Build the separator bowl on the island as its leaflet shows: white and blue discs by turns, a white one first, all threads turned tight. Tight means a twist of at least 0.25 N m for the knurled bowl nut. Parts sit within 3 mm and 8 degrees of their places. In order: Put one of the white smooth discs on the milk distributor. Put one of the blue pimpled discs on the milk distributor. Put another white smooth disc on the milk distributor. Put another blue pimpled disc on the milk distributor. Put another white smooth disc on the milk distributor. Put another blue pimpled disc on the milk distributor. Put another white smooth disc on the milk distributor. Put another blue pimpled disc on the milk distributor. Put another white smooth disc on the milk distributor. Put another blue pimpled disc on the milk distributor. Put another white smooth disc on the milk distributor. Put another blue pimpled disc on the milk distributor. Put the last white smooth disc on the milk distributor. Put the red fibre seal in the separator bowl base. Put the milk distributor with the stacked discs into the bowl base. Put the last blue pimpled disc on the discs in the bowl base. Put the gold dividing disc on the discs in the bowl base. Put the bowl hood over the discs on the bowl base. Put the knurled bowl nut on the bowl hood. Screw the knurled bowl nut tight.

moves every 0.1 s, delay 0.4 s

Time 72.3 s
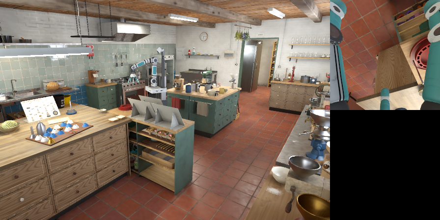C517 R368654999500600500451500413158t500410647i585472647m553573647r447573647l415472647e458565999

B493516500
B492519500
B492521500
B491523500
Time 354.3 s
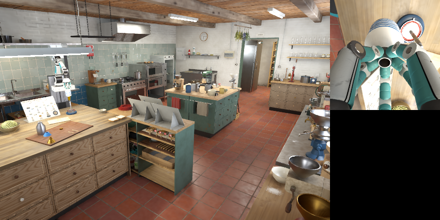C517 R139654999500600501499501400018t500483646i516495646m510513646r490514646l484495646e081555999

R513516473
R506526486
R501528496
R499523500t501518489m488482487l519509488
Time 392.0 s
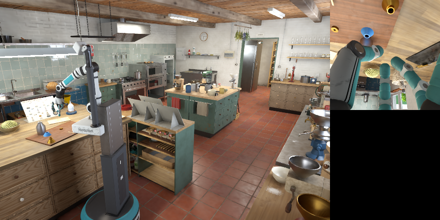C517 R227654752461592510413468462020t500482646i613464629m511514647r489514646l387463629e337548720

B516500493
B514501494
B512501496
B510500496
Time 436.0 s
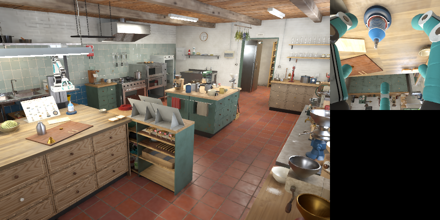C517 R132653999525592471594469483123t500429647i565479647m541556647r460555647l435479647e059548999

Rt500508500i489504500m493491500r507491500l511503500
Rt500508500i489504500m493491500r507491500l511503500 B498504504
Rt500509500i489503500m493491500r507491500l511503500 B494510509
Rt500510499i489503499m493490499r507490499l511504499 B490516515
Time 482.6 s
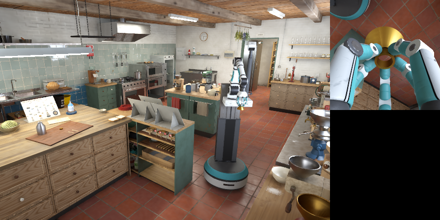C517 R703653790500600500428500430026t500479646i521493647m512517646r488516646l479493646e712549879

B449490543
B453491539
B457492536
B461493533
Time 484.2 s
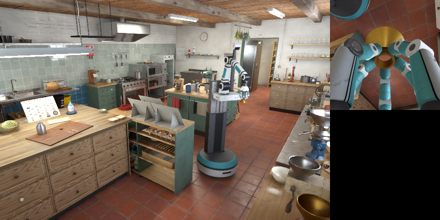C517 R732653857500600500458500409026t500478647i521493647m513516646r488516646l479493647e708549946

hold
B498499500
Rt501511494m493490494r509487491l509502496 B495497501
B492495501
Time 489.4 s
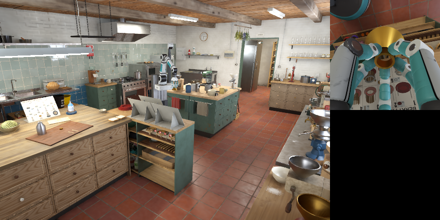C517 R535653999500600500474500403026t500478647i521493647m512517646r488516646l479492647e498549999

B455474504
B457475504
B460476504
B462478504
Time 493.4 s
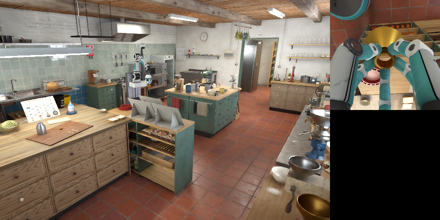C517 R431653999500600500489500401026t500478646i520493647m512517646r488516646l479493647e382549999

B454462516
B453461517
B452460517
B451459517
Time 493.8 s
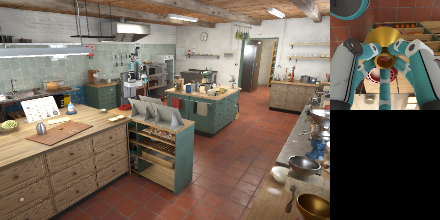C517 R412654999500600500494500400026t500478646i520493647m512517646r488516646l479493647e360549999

B450458518
B449457519
B448457519
B448456518
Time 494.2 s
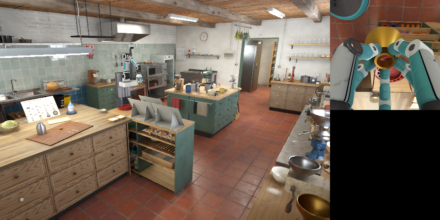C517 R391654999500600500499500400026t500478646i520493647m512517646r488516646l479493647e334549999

B447456518
B447456519
B447455520
B446455519
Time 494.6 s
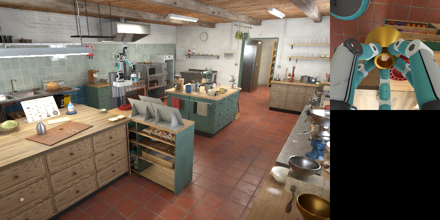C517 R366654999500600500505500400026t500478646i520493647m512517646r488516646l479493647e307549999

B446455519
B446455519
B447455519
B447455519
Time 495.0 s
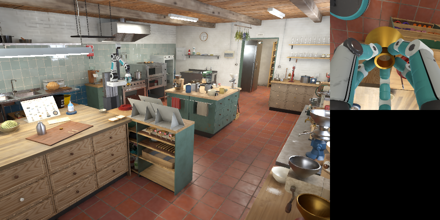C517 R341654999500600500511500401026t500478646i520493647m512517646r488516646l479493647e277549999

B447456519
B447456519
B448456519
B448457518
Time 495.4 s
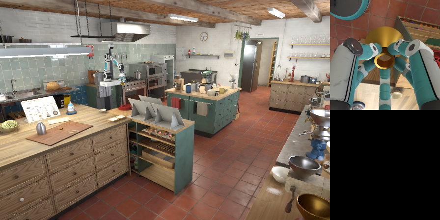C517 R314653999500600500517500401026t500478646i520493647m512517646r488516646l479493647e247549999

B449458518
B450458518
B451459518
B452460517
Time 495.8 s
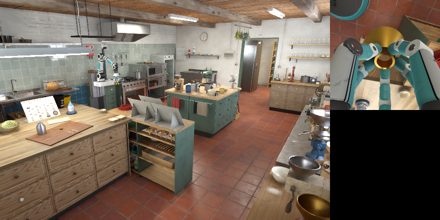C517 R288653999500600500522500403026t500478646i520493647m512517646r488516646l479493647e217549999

B453461516
B455462516
B456463516
B457464516
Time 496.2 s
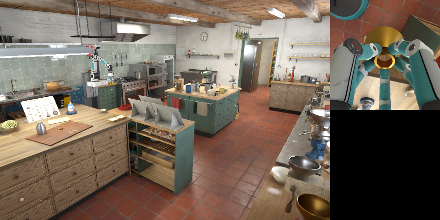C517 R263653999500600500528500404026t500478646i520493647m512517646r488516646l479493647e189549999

B458466515
B460467514
B461468514
B463469513
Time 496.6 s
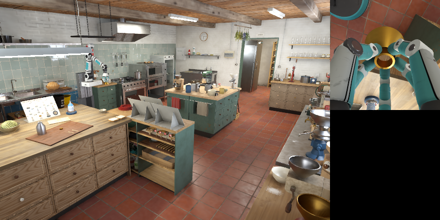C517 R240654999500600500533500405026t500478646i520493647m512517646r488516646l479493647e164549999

B465471512
B467473512
B469474511
Rt501511495i490505494m494491495l508502496 B471476510
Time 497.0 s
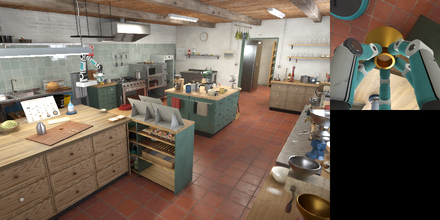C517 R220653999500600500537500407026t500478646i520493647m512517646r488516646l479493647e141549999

B472478510
B474479509
B477481508
B479483508
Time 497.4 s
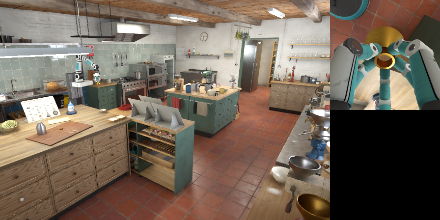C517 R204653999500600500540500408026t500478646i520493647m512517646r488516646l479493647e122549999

B481484507
B484486506
B486488505
B488490504
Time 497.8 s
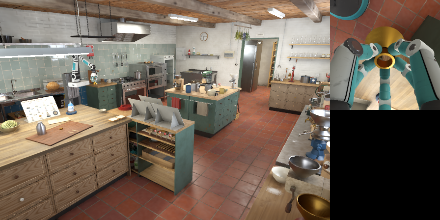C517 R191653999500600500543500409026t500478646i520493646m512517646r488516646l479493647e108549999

B490492503
B493495503
B495496502
hold
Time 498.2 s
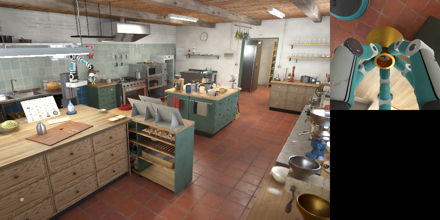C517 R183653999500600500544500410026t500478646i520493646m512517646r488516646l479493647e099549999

hold
hold
Rt501511494i490504495
hold
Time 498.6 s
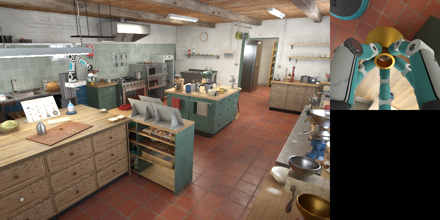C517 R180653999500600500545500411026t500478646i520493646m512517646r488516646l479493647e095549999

hold
B501498498
B504492493
B508482487
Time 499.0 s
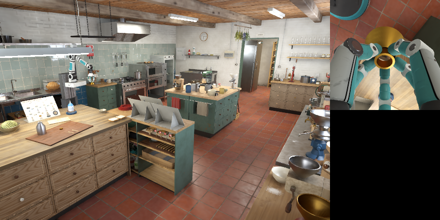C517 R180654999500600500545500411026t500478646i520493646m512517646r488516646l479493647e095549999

B512473480
B516465473
B520457467
B522451462
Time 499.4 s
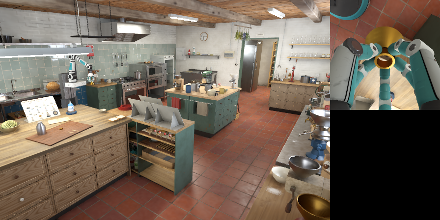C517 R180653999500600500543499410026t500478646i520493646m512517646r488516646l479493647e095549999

B524446458
B525442455
B526440453
B526439452
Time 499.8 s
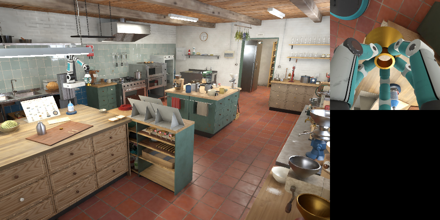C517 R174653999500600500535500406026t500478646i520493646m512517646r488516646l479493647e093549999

B526440453
B525442455
B523446458
B521451462
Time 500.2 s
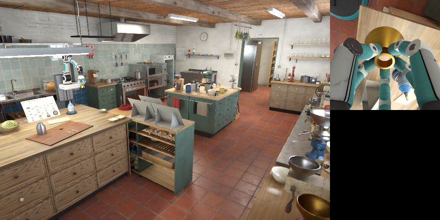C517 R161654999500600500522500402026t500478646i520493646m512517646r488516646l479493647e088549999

B519457466
B516464472
B513473479
B509482486
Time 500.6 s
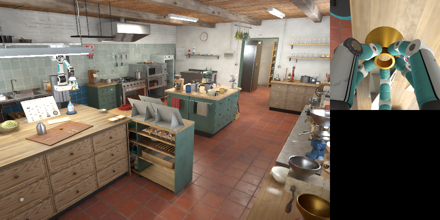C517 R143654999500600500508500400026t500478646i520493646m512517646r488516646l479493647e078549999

B504491492
hold
hold
hold
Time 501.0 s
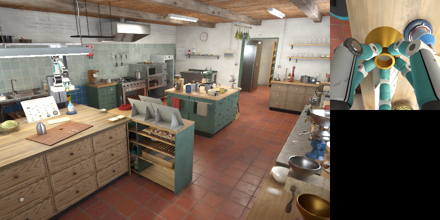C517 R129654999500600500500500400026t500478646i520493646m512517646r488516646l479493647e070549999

hold
hold
hold
hold
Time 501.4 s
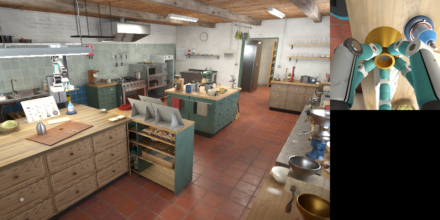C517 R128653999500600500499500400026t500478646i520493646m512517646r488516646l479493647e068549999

R500500499
R505503489i490503495l508503496
R512507478
R519511467
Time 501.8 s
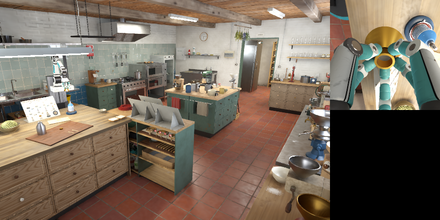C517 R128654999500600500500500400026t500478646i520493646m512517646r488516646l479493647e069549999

R524513461
R525514458
R525514458
R524514459
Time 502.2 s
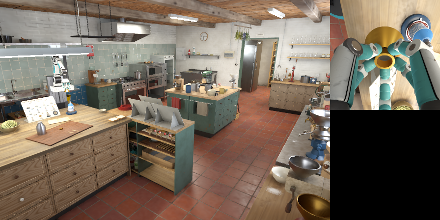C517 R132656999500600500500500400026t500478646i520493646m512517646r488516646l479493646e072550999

R523515460
R520520465
R516527473
R509531484
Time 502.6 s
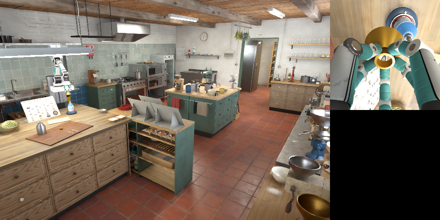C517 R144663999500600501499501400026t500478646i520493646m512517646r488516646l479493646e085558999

R503532493
R500532499
R499531501
R499529500
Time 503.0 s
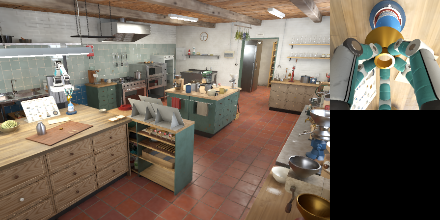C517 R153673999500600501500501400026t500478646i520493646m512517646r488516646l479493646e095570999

R498525500
R498515501
hold
hold
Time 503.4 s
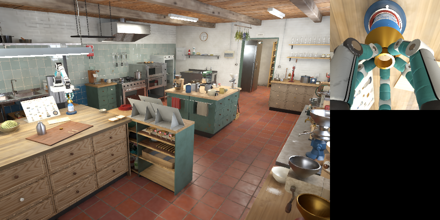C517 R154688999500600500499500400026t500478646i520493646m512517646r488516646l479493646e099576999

hold
R499505500
R499511499
R499513499
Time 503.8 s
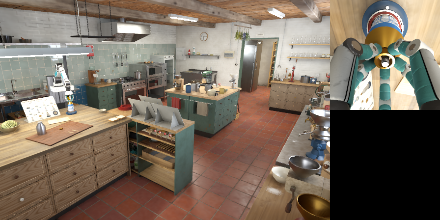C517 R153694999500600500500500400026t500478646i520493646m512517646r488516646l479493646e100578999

R499511500
R498507501
Ri491504495l508501496
hold
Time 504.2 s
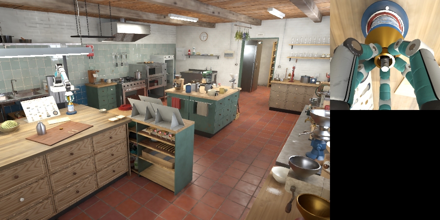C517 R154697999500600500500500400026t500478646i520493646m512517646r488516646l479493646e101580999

hold
Rt501508496i493503497m496493497r507490494l506501498
Rt500503499i497501499m498498499r502497498l502501499
Rt500499500i501500500m500501500r500501500l499500500
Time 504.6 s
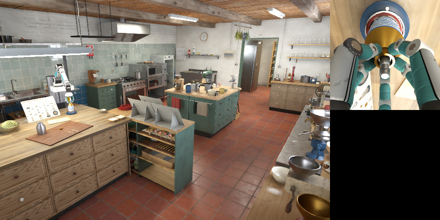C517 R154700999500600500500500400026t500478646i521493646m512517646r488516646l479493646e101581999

hold
Rt500499500i501500500m501500500r499500500l499500500
Ri501500500m501501500r499500500
Rt500497500i503499500m502502500r498502500l497499500
Rt500493500i507498500m505506500r495507500l494498500
Rt500490500i509497500m506509500r494509500l491497500
Rt500489500i511497500m507510500r493510500l489496500
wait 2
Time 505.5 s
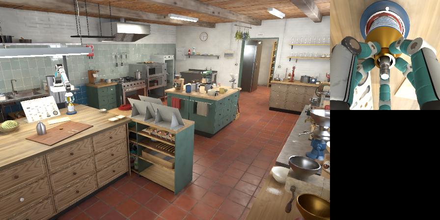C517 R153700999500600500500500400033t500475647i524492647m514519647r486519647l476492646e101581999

hold
hold
R499497501
R499484500r500501500
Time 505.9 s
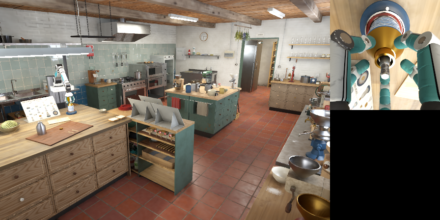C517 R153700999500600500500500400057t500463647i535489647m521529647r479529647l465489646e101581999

R498470500
R497457502
R496452505500499500500
R493458510496491500500
R490470516493482500500
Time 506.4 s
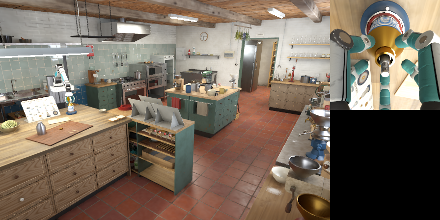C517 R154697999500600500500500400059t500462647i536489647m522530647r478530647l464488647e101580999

R487477521491477500500
R485481524490476500500
R484482525490475500500
R484482525491475500500
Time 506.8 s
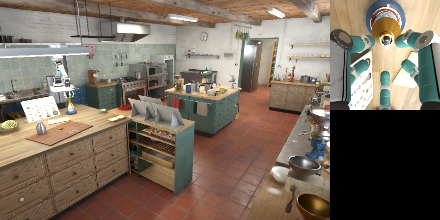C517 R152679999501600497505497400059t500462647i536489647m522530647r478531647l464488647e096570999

R484483525491475500500
R484483525490475500500
R483482525490475500500
R483482524490475500500
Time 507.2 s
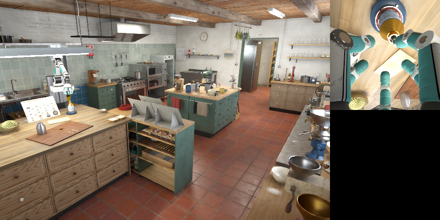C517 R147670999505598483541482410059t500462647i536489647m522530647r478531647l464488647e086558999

R484483524490475500500
R484484524491476501500
R486486520492480501500
R489489515494484500500
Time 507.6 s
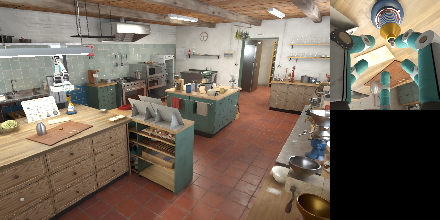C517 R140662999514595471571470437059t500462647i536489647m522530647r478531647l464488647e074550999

R494494508497491500500
R497498502
hold
hold
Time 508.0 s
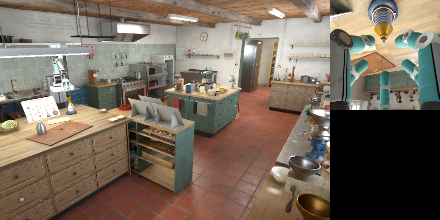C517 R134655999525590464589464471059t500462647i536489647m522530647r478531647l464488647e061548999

hold
hold
B498503503
B495509507
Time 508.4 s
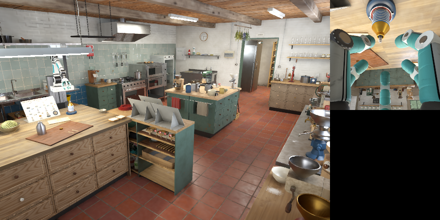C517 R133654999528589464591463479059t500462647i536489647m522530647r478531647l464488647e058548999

B492515512
B488520517
B485525522
B482530527
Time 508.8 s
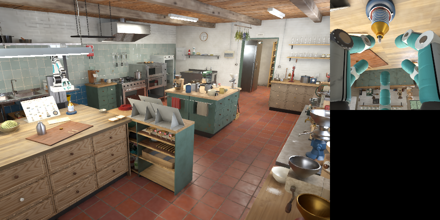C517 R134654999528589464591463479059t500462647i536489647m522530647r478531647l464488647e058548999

B479534530
B477538533
B475541536
B474543538
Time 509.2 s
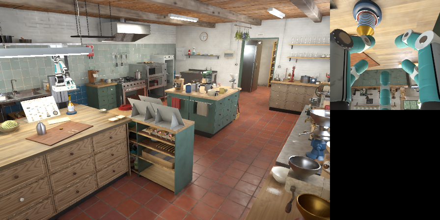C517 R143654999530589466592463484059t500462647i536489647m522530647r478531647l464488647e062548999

B473544539
B472545540
B472545540
B473544539
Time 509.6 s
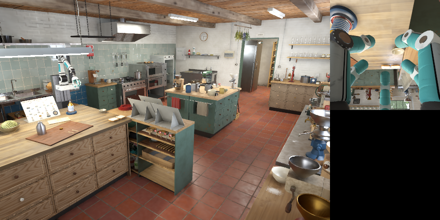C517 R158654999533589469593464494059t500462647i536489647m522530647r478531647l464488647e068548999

B474543537
B475540535
B477537533
B480533529
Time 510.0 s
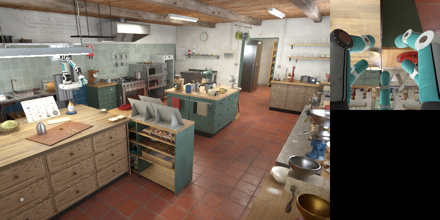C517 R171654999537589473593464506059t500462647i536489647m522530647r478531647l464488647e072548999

B483529525
B486524521
B489519517
B492513512
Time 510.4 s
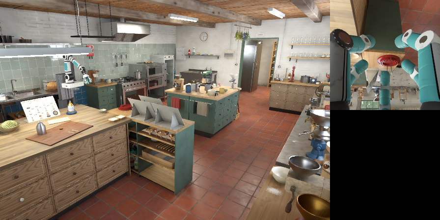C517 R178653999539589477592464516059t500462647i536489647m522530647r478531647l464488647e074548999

B496507506
hold
B503502499
B505504498
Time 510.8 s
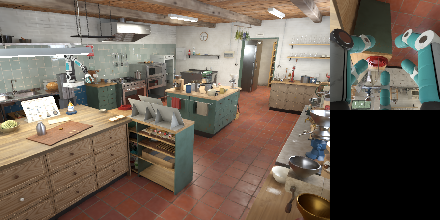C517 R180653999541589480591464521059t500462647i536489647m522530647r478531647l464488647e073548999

B508506497
B511508496
B513510496
B515513495
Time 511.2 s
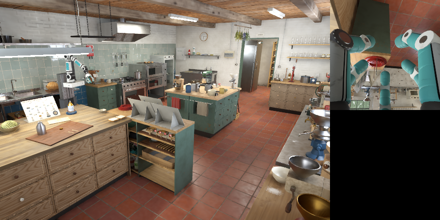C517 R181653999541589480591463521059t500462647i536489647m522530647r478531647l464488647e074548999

B518515494
B521517493
B524518492
B526520491
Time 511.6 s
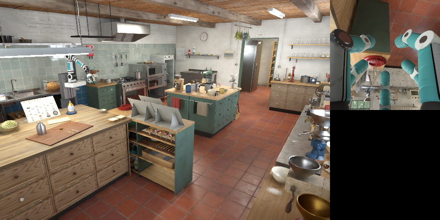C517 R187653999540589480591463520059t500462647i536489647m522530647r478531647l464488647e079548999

B528522491
B531524490
B533526489
B535528488
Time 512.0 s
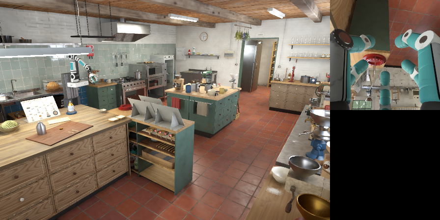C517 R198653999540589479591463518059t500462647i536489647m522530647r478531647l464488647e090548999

B538530487
B540531487
B541532486
B543534485
